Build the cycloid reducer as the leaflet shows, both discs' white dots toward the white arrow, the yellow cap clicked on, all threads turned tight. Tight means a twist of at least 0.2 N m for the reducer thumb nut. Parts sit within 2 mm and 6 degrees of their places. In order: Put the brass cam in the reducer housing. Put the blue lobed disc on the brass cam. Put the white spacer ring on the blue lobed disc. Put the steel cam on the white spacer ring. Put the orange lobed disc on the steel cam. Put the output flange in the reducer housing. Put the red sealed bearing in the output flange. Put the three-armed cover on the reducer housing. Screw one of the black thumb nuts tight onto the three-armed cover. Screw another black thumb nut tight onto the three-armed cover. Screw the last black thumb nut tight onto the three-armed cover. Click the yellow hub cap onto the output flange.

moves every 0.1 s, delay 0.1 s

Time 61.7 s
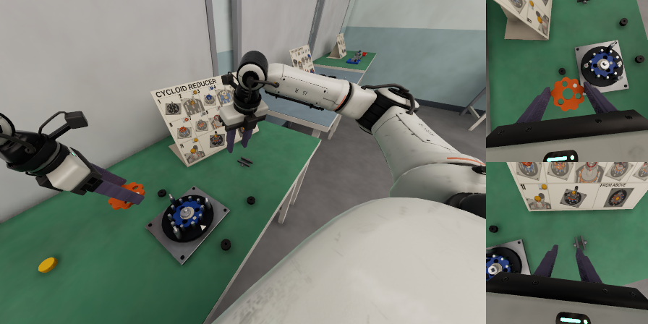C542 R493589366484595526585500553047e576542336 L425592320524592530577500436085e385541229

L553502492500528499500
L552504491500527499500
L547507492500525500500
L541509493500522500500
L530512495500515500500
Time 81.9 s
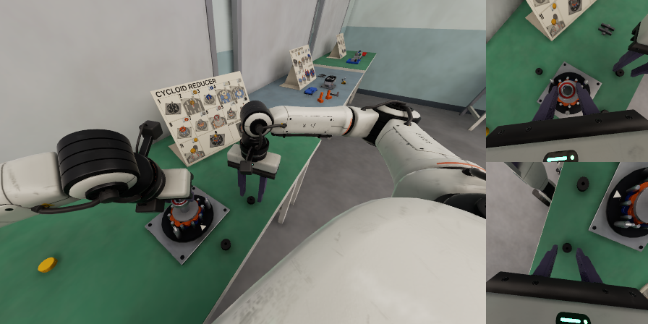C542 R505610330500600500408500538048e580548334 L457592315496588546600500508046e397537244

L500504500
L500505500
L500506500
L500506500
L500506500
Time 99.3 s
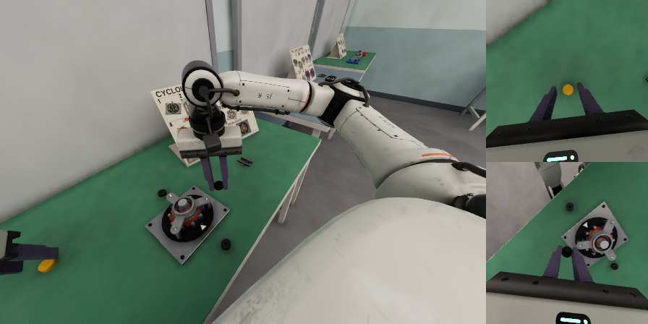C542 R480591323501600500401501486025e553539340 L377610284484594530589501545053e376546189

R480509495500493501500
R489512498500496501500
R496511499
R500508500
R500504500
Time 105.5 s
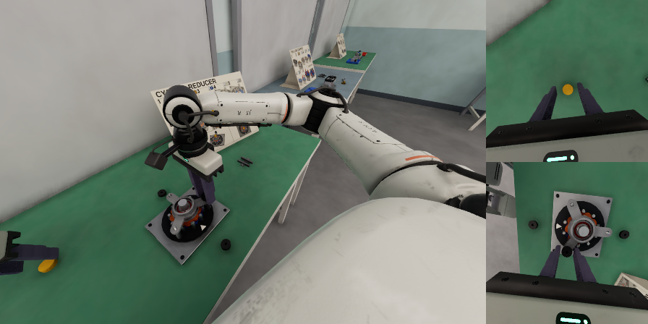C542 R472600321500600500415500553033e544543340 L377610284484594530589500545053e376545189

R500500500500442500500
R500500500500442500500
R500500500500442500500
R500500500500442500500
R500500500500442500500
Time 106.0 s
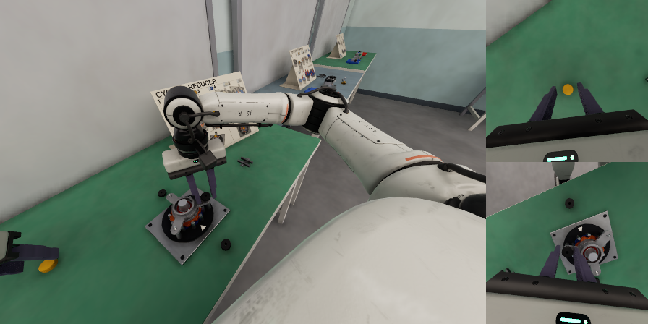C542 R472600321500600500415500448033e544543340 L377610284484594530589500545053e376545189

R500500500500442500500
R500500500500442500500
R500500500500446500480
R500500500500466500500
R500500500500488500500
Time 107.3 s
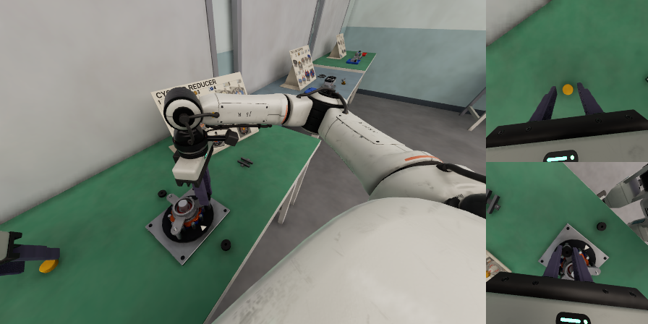C542 R472601321500600500480500402025e544544340 L377611284484594531589500545053e376546189

R500500500500558500500
R500500500500558500500
R500500500500558499500
R500500500500559499500e501497501
R500500500500559499500 Le500503501
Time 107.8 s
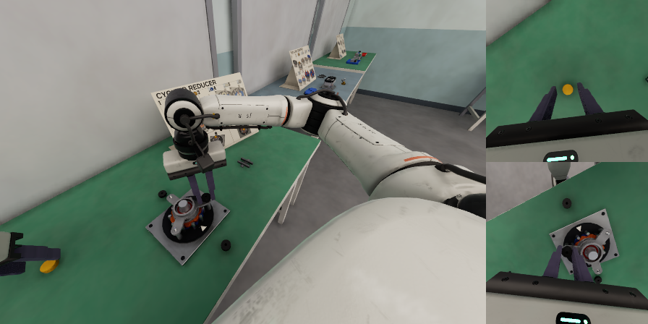C542 R472601321500600500404500473025e544544340 L377611284484594531589500545053e376546189

R501500500500558499500
R501500500500558500500
R500500500500558499500
R500500500500558499500
R500500500500558499500
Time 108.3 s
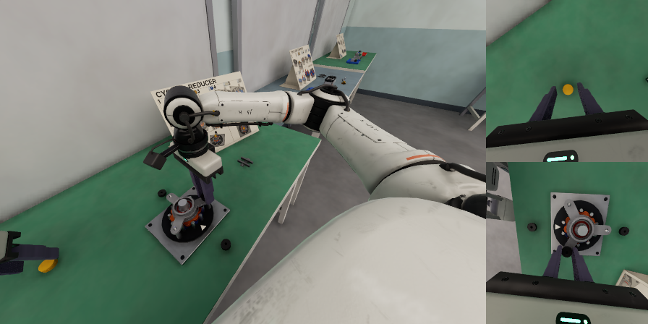C542 R472600321500600500433500574025e544542340 L377610284484594530589500545053e376545189

R501500500500558499500
R501500500500558500500
R501500500500559499500
R500500500500559499500
R500500500500558499500
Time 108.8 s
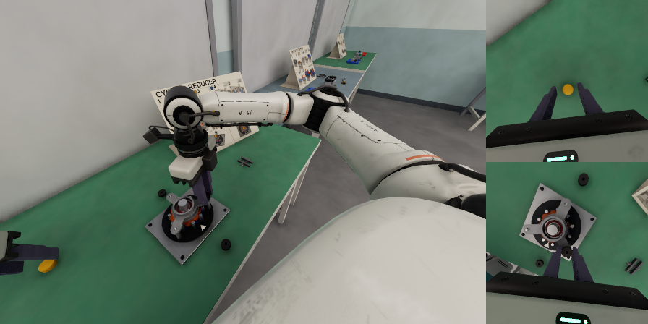C542 R472600321500600500536500593025e544543340 L377610284484594531589500545053e376545189

R501499500500558499500
R501499500500558499500
R501499500500558499500
R500499500500558499500
R500499500500558499500
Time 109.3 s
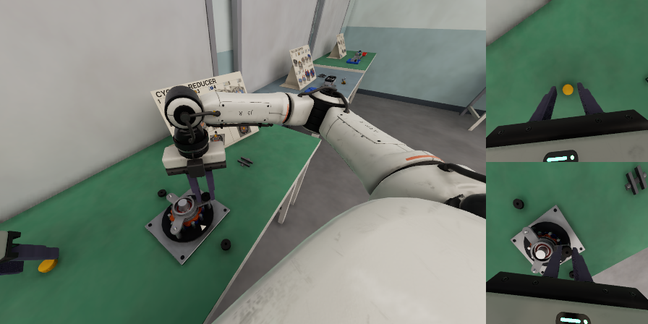C542 R472600321499600500600501510025e545543340 L377610284484594530589500545053e376545189

R500499500500558499500e498495500
R501499500500559499500
R501499500500555499510
R501499500500534499508
hold
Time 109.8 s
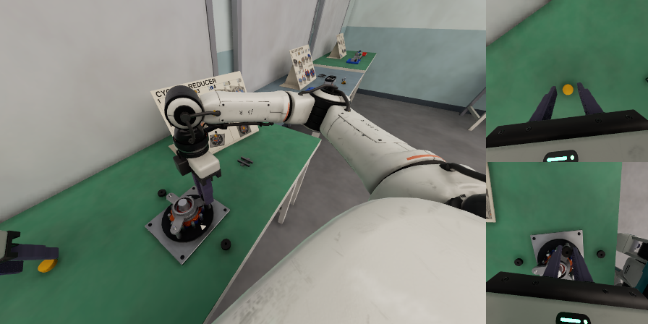C542 R472600321499600500559501419025e545542340 L377610284484594530589500545053e376545189

hold
R499500500499496499500
R499501500499475500500
R500500500500453500500
R501500500500444500500
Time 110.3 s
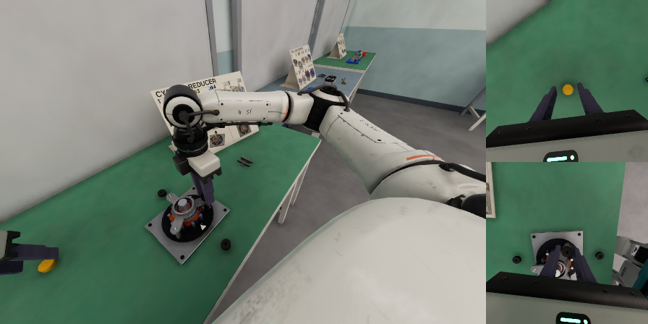C542 R472600321500600499575500434033e544542340 L377610284484594531589500545053e376545189

R500500500500442501500
R500500500500442501500
R500500500500442500500
R500500500500442500500
R500500500500442500500
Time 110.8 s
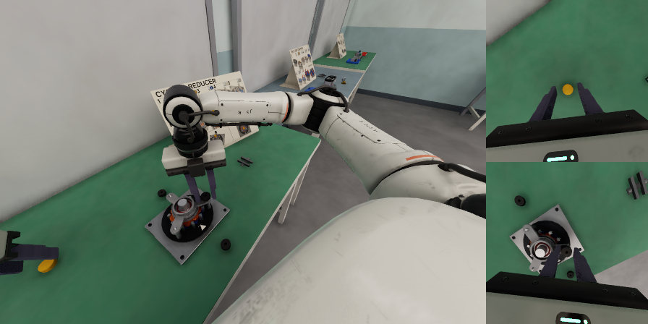C542 R472600321500600500593500537033e544543340 L377610284484594531589500545053e376545189

R500500500500442501500
R500500500499442501500
R500500500500442500500e500498500
R500500500500442500500
R500500500500442500500
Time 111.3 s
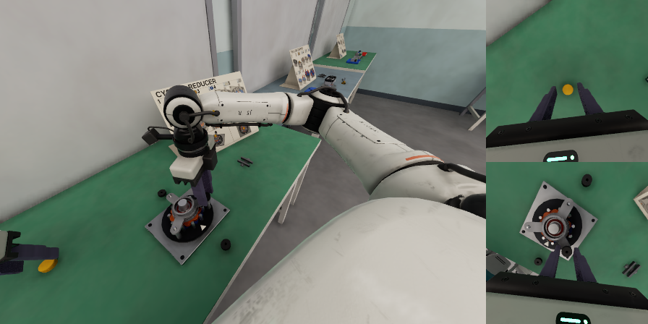C542 R472600321500600500509500600033e544543340 L377610284484594531589500545053e376546189

R500501500500442500500
R500500500500441501500
R500500500499442501500
R500500500500442500500
R500500500500442500500
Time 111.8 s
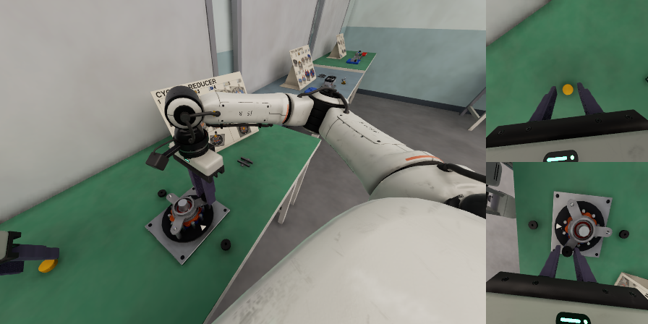C542 R472600321500600500410500543033e544544340 L377610284484594530589500545053e376545189

R500500500500442500500e499497500
R500500500500442500500
R500500500500442500500
R500500500500442500500
R500500500500442500500
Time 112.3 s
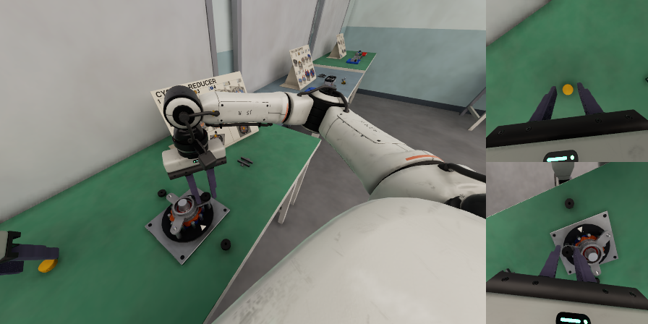C542 R472600321500600500414500448033e544543340 L377610284484594531589500545053e376545189

R500500500500442500500
R500500500500442500500
R500500500500446500480
R500500500500466500500
R500500500500488500500
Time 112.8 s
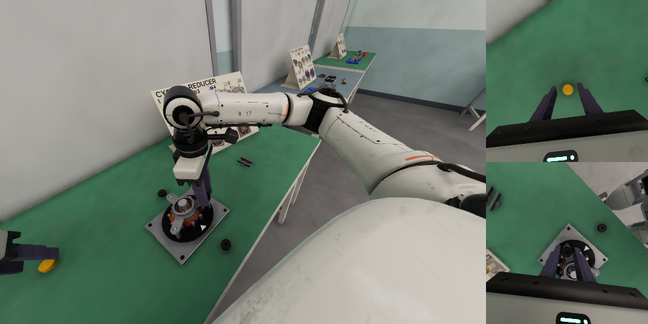C542 R472600321500600500500500400033e544543340 L377610284484594531589500545053e376545189

hold
hold
hold
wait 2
R500500500500524500500
R500500500500549500500e500498500
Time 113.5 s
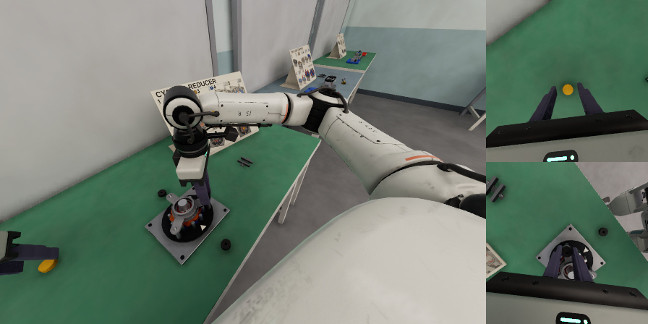C542 R472600321500600500500500400025e544543340 L377610284484594531589500545053e376545189

R500500500500558500500
R500500500500558500500
R500500500500558500500
R500500500500558500500
R500500501500558500500
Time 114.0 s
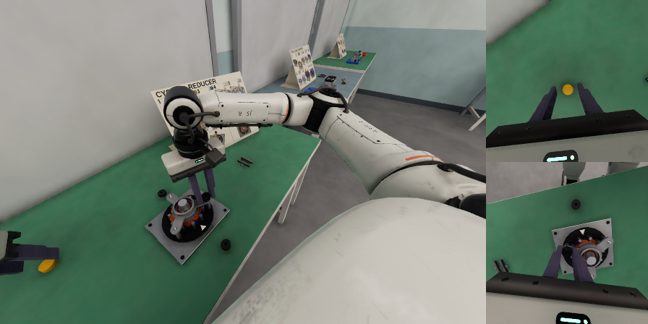C542 R472600321500600500407500463025e544544340 L377610284484594531589500545053e376545189

R500500501500558499500e499498500
R500500501500558499500
R500500501500558499500
R501500501500559499500
R501499501500559499500
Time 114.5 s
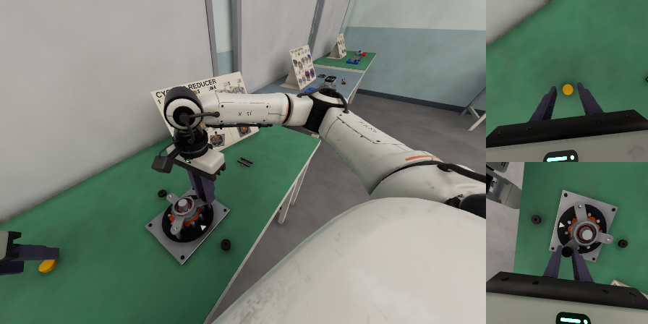C542 R472600321500600500418500557025e544544340 L377610284484594531589500545053e376545189

R501499501500558499500e499498500
R501499500500558499500
R501499500500558499500
R501499500500558499500
R501499500500558499500
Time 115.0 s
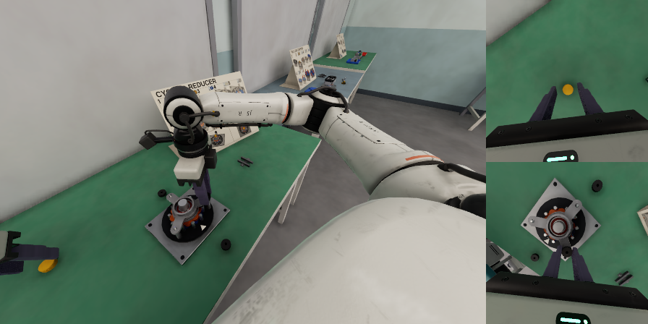C542 R472600321500600500515500599025e544543340 L377610284484594530589500545053e376545189

R501499500500558499500e499498500
R501499500500559499500
R501499500500559499500
R501499500500558499500
R501499500500558499500
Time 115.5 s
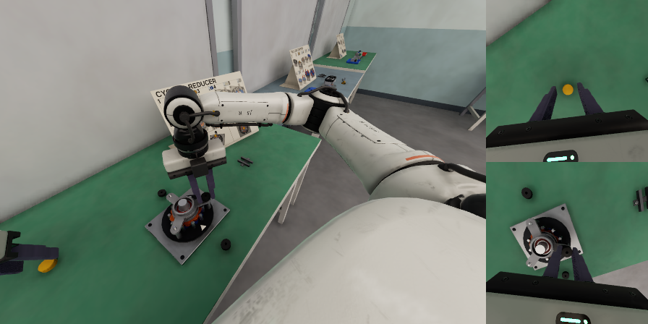C542 R472600321500600500598501521025e544543340 L377610284484594530589500545053e376545189

R501499500500558499500
R501499500500558499500e499496500
R500499500500558499500
R500499500500554499510
R500499500499534499508
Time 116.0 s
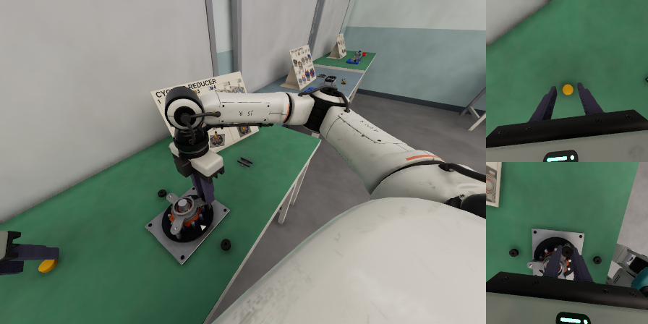C542 R472600321499600500571501430025e545543340 L377610284484594531589500545053e376545189

R500499500499512499500
hold
R500500499500496500500
R500500500500475500500
R500500500500453500500
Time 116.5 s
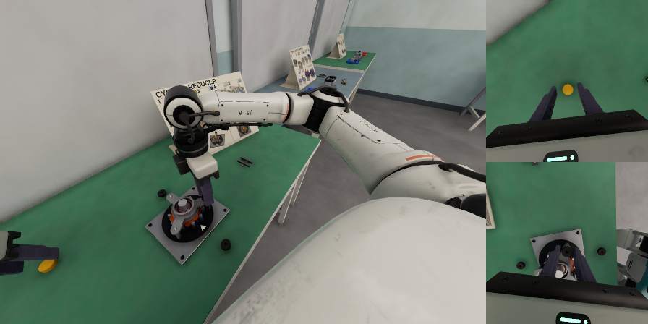C542 R472600321500600500562500421033e544543340 L377610284484594531589500545053e376545189

R500500500500444500500
R500500500500442500500
R500500500500442500500
R500501500500442501500
R500500500500442501500
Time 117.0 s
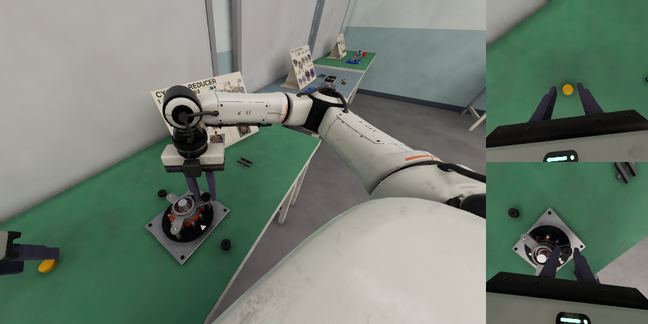C542 R472600321500600500599500515033e544543340 L377610284484594531589500545053e376545189

R501500500500442500500
R500500500500442500500e499497500
R500500500500442500500
R500500500499442500500
R500500500499441501500
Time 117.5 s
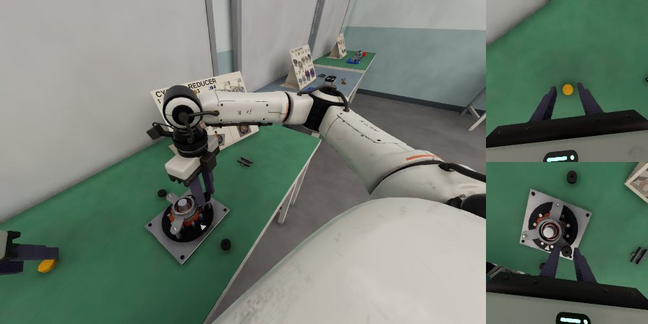C542 R472600321500600500531500595033e544543340 L377610284484594530589500545053e376545189

R500500500500441501500
R500500500500442500500
R500500500500442500500
R500500500500442500500 L500500500
R500500500500442500500
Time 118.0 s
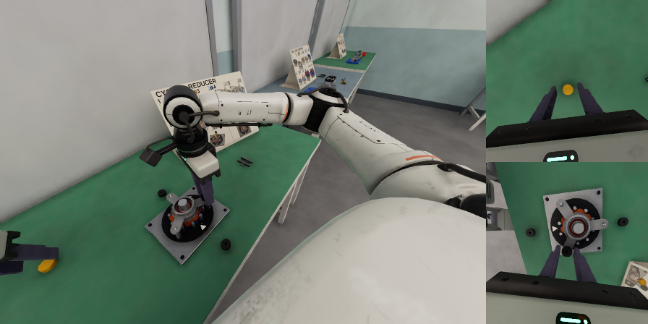C542 R472600321500600500428500570033e544543340 L377610284484594531589500545053e376545189

R500500500500442500500e500498500
R500500500499442500500
R500500500499442500500
R500500500500442501500
R500500500500442501500
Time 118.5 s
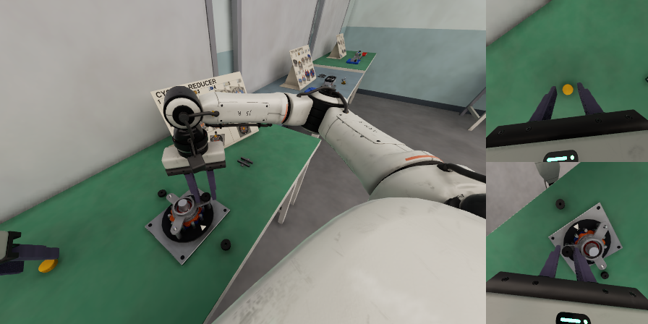C542 R472600321500600499405500468033e544543340 L377610284484594531589500545053e376545189

R500500500500442500500
R500500500500442500500
R500500500500442500500
R500500500500446500480e499497500
R500500500500466500500
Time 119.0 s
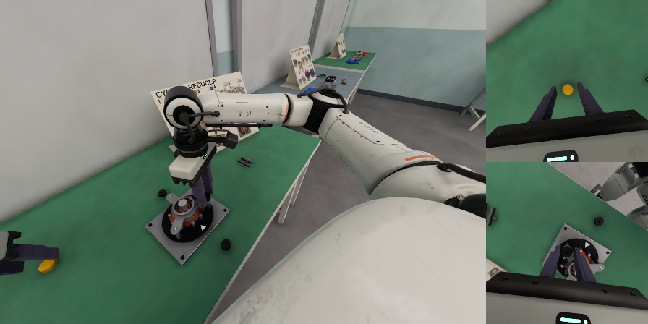C542 R472600321500600499485499401033e544544340 L377610284484594530589500545053e376545189

hold
hold
R500500500500500500500
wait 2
R500500500500525500500
R500500500500549500500
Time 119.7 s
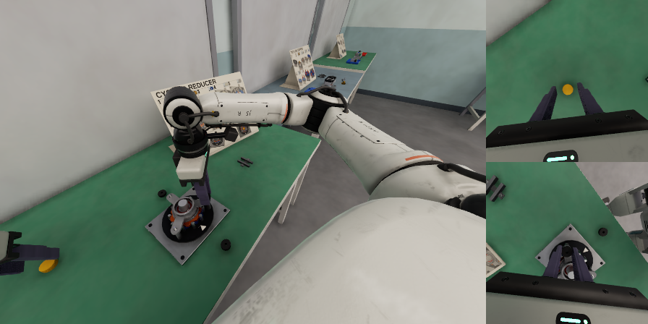C542 R472600321500600499501499400026e544543340 L377610284484594530589500545053e376546189

R500500500501557500500
R500500500501558500500
R500500500500559499500
R500500500500558499500
R500500501500558499500e499497500
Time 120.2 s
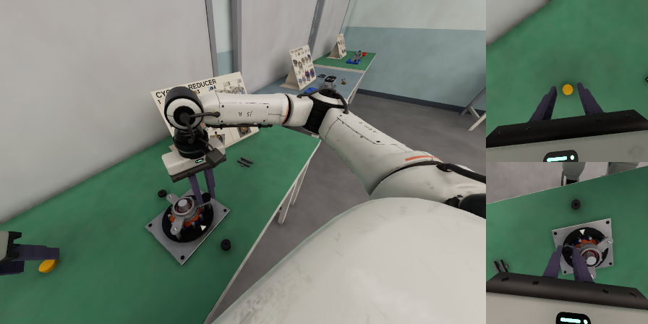C542 R472600321500600499412499453026e544544340 L377610284484594531589500545053e376546189

R500500501500558499500
R500500501500559499500
R501500501500559499500
R501500500500558499500
R501500500500558499500
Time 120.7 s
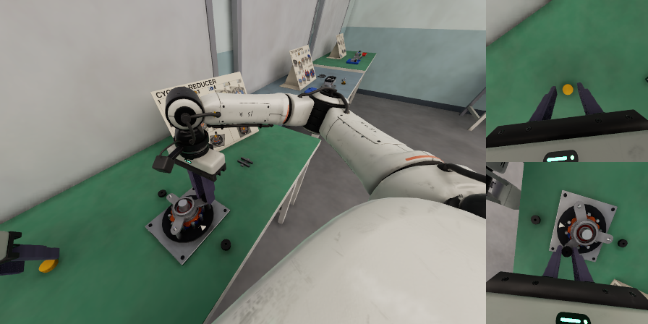C542 R472600321499600500418499558025e545544340 L377610284484594531589500545053e376546189

R501500500500558499500
R501500500499558499500e499498500
R501500500499558499500
R501500500499559499500
R501499500499559499500
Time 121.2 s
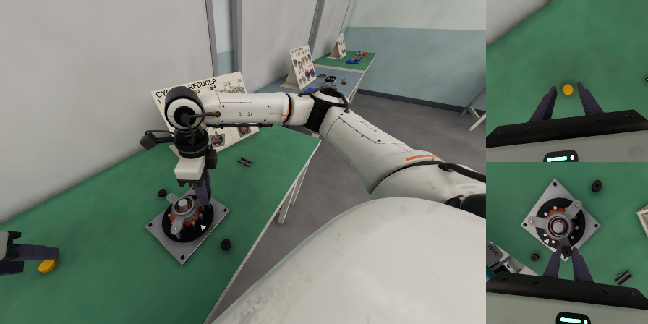C542 R472600321499600500515500599025e545543340 L378610284484594530589500545053e376545189

R501499500499558499500
R501499500499558499500
R501499500500558499500e499497500
R501499500500558500500
R501499500500558499500
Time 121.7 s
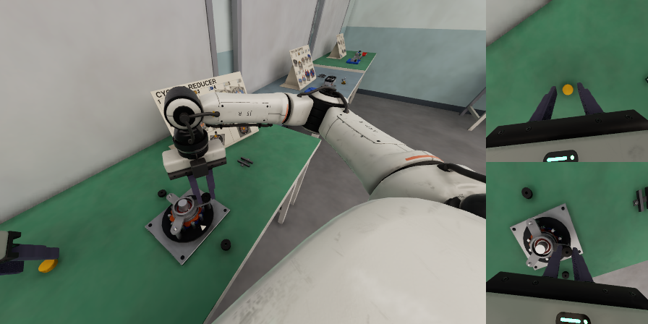C542 R472600321500600500595500531025e544543340 L377610284484594531589500545053e376546189

R501499500500558499500
R500499500500559499500
R500499500500559499500
R500499500500554499510
R500499500500533499508
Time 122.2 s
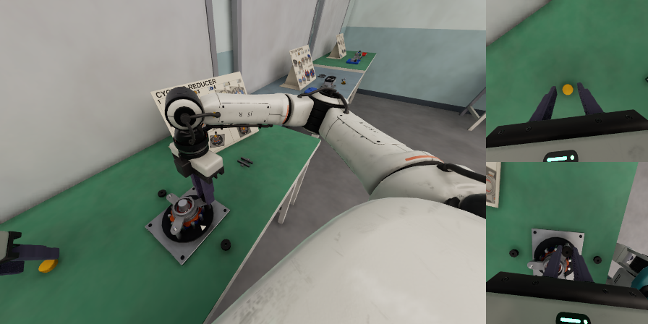C542 R472600321499600500571501429025e544544340 L377610284484594530589500545053e376545189

R500499500499512499500
hold
hold
hold
R501500500500496500500
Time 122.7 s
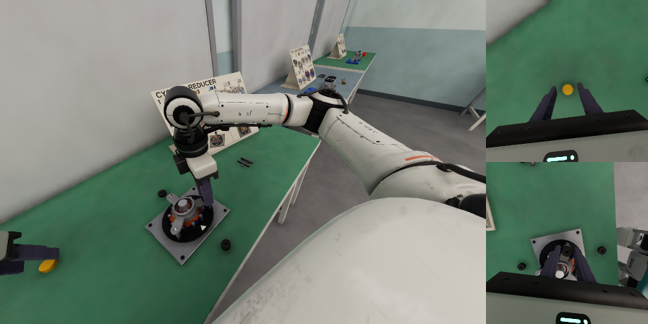C542 R472600321500600499555500417033e544544340 L377610284484594531589500545053e376545189

R501500500500475500500e500497500
R500500500500453500500
R500500500500444500500
R500501500500442501500
R500500500500442501500
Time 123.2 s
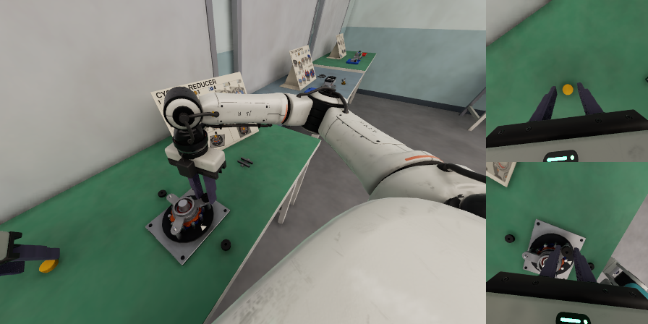C542 R472600321500600500596500471033e544543340 L377611284484594531589500545053e376546189

R500500500500442501500
R500500500500442500500
R500500500500442500500
R500500500500442500500
R500500500500442501500
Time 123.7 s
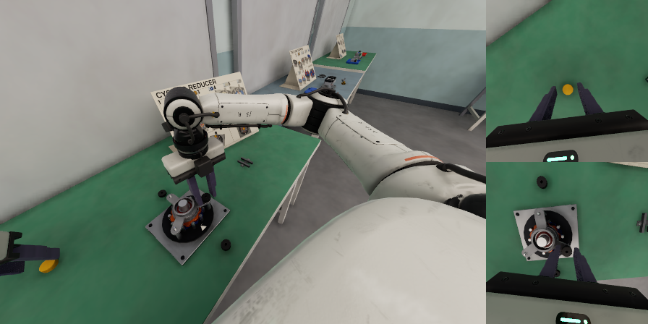C542 R472600321500600500569500573033e544544340 L377611284484594530589500545053e376546189

R500500500500442501500
R500500500500442500500
R500500500500442500500e499497500
R500500500499442500500
R500500500499442500500
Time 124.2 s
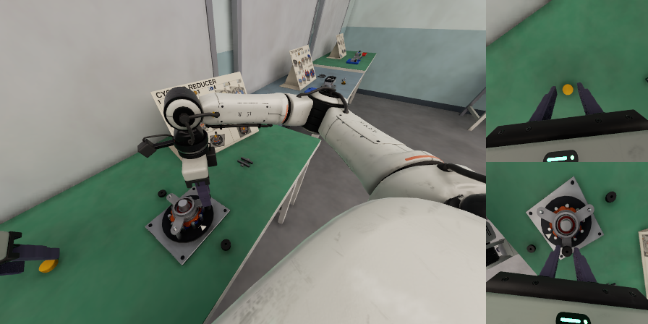C542 R472600321500600500466500594033e544543340 L377610284484594530589500545053e376545189

R500500500500441501500
R500500500500441501500
R500500500500442500500
R500500500500442500500
R500500500500442500500
